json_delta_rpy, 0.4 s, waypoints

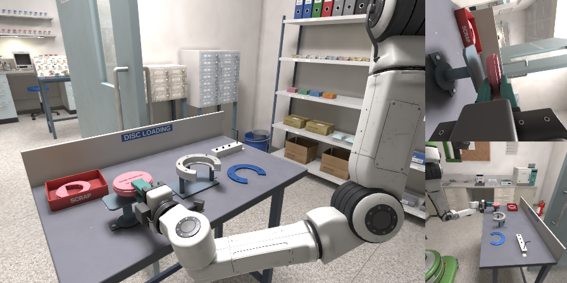R 694 380 109, 100 0 -1, 1 0 100, 19. Base. Camera 179 586 441, 71 -61 -36, -65 -76 2

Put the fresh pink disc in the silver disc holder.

{"arm": {"position": {"x": 7.1, "y": -147.5, "z": 31.5}, "rotation": {"roll": 0.0, "pitch": -0.3, "yaw": -0.4}, "grip": 0.01}, "base": {"forward": 0.1, "left": 0.1, "turn_left": 0.0}}
